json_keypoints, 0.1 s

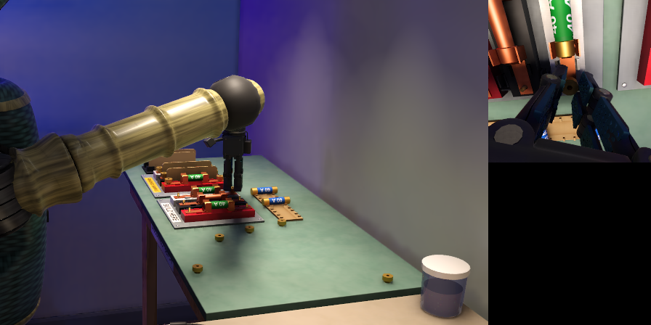R 773 295 57, 0 -1 -100, 50 87 0, 19. Base. Camera -19 -1398 621, 42 87 -26, 90 -43 3
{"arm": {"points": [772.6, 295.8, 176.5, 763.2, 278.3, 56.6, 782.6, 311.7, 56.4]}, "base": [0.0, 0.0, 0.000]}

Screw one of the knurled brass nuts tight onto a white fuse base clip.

{"arm": {"points": [772.1, 295.6, 177.8, 764.8, 289.4, 57.7, 781.4, 300.5, 57.8]}, "base": [0.1, 0.0, 0.000]}
